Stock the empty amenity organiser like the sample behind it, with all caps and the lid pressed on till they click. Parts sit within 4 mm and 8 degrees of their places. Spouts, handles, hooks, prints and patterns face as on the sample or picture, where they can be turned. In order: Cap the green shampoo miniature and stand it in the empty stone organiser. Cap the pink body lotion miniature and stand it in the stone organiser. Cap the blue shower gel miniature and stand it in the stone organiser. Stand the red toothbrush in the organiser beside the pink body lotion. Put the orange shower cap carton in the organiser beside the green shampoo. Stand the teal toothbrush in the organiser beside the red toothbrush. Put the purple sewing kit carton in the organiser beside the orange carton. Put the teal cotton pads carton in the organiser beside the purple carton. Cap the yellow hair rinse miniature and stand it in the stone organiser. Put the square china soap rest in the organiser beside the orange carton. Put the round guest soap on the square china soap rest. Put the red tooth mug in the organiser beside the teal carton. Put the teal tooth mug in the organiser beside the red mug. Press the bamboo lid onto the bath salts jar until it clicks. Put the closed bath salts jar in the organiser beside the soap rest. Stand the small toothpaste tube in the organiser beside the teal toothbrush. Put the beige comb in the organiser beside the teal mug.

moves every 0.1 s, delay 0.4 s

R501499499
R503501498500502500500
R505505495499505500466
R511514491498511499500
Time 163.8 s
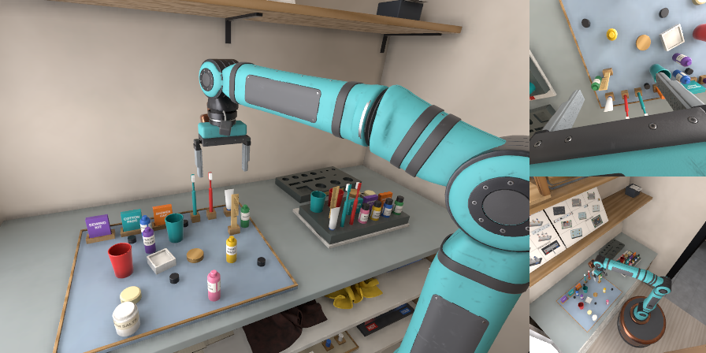C525 R477579417500600500410500457110

R517525486497516499462
R524538482496520499500
R530547480495522499481
R534552479494523499500
R535554479495523499500
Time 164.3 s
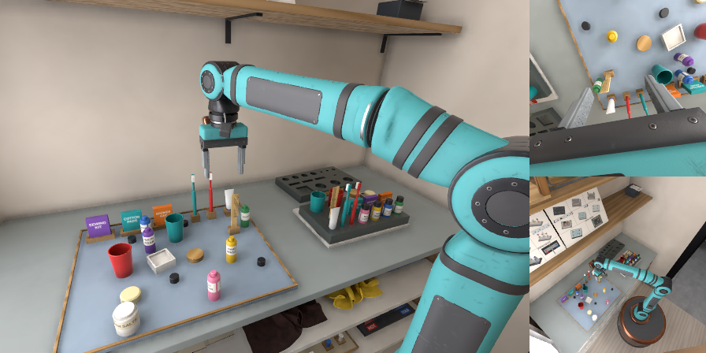C525 R479581416501600499407500463066

R534553479495524500500
R533551480496524500500
R531547481497523501500
R529543483497523500500
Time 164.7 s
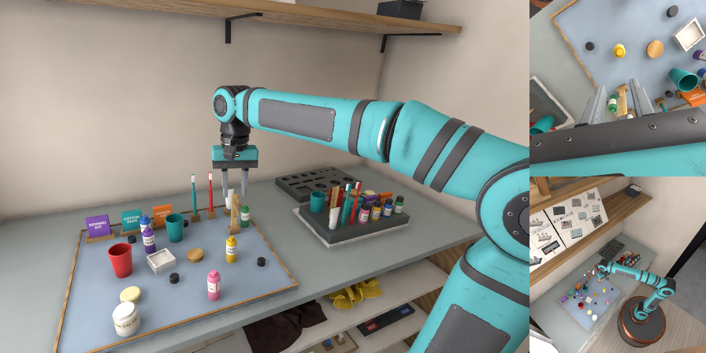C525 R488596410501600493401500487036

R525538485498520500500
R520533488498517500500
R514526492499512500500
R508519495
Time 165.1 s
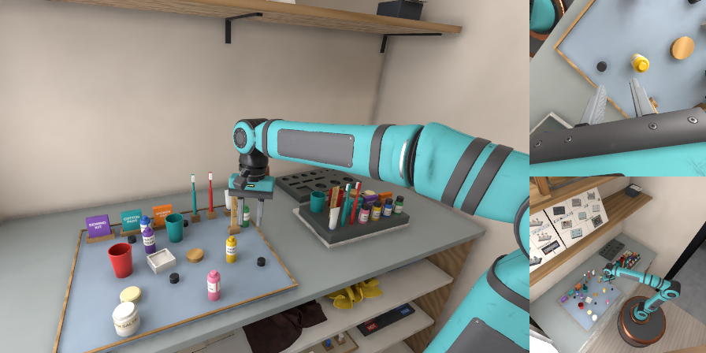C525 R497611405499599489401500511036

R504512497500503500500
hold
hold
hold
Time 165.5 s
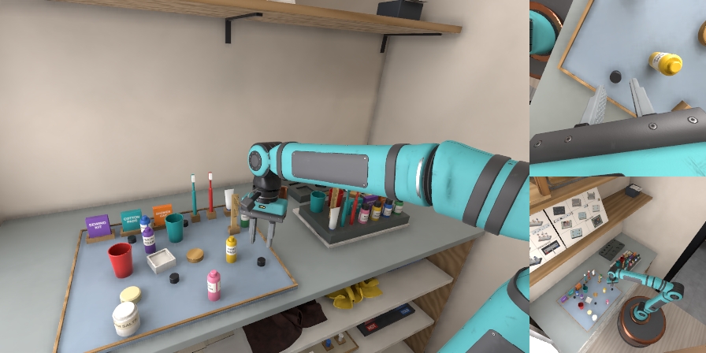C525 R505624401496599487405500532036

hold
hold
hold
R501498499
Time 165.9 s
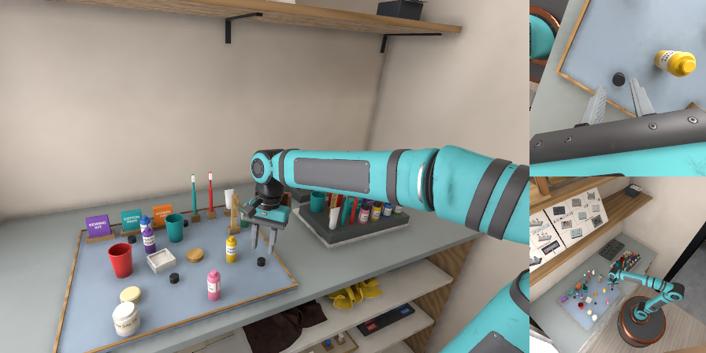C525 R505626400495599487406500533036

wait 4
R500503499
R500508499
R500517499
R500523499
R500524499
R500521500
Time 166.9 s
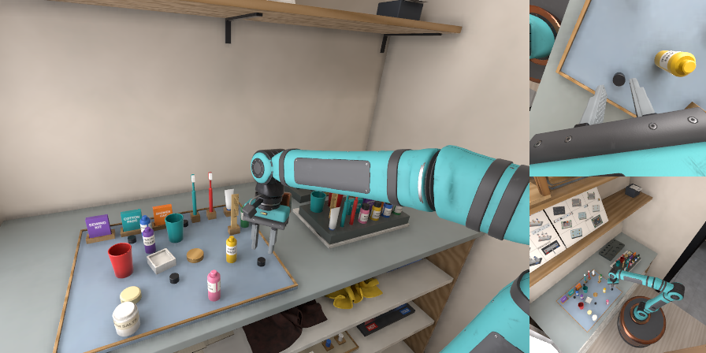C525 R505627400495599487406500533036

R501515499
R501510499
R501505499
hold
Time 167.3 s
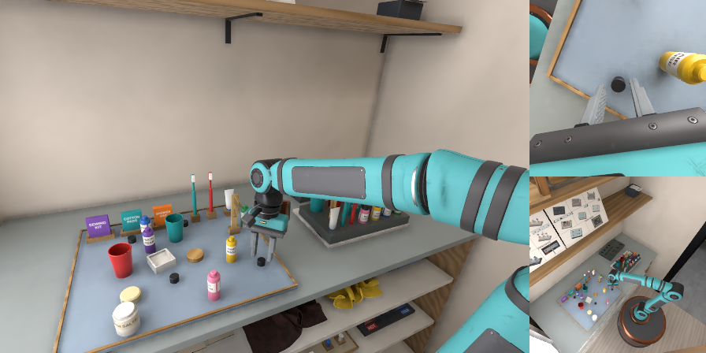C525 R505634400496599487406500533036

hold
R500499500500500500464
hold
hold
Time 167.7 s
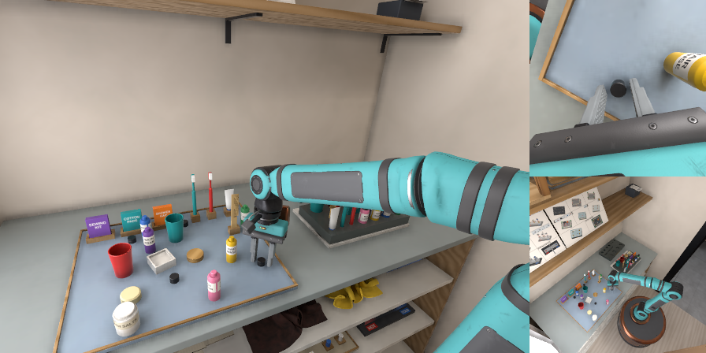C525 R505637400495599487406500533036

hold
R501498499
R501492499
R501485501500502500500
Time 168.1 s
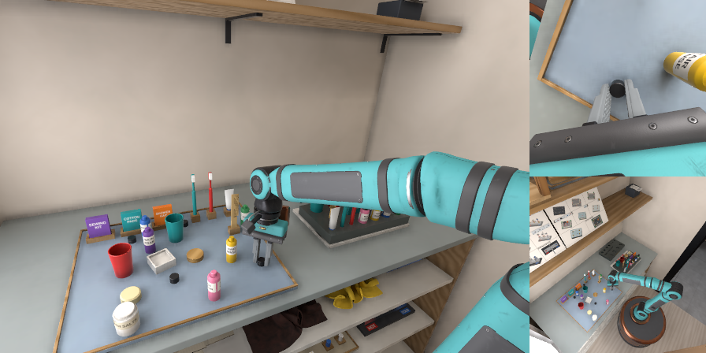C525 R505637400496599487406500533022

R500474506500507500500
R500467513500513500500
R499466520500518500500
R498469525500521500500
R496473530500523500500
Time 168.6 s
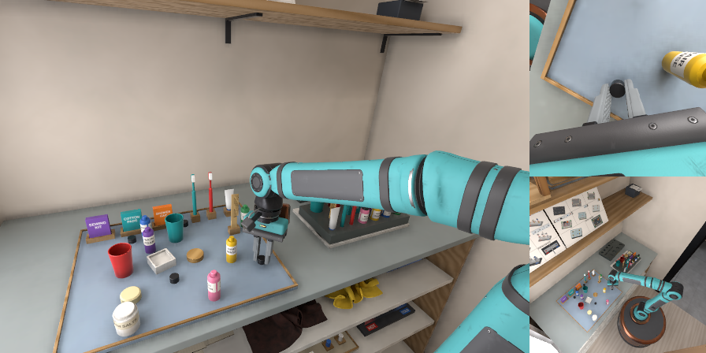C525 R505635400495599487406500534022

R494476534500524500500
R491478539500524500500
R488481542500524500500
R486483544501524500500
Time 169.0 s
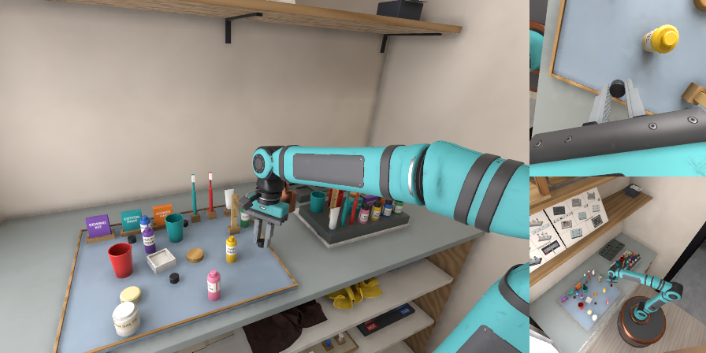C525 R505625407493599488415500552022

R485486544501524500500
R486489542501524500500
R487492538500524500500
R488494533500524500500
